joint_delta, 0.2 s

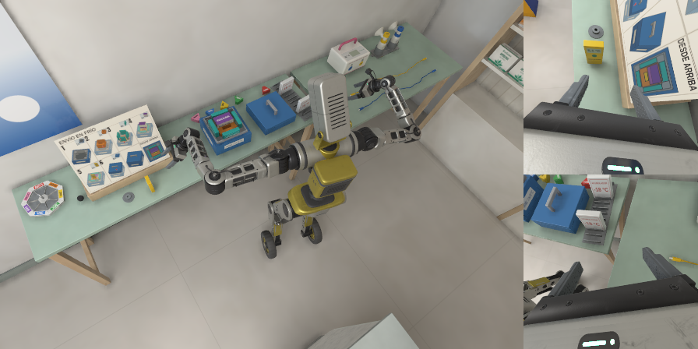R joints -13 75 37 113 -78 78 -23, 411 -371 236, 51 44 -74, 65 -76 0, 107. L joints 65 100 -73 97 -129 81 92, 307 694 156, 2 67 -75, 100 -2 0, 76. Torso joints 436. Base. Camera -578 619 1509, 43 -22 -87, -32 -94 8

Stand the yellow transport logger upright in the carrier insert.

L491491502416509502505500 B500500500
